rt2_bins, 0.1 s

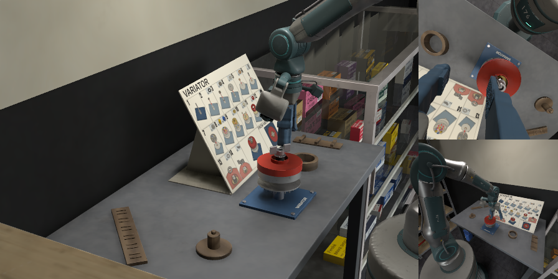R 443 24 154, 1 1 -100, -49 87 1, 71. Base. Camera -420 1112 719, 67 -64 -38, -70 -72 -1

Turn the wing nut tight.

0 121 130 128 128 128 134 54 128 128 128
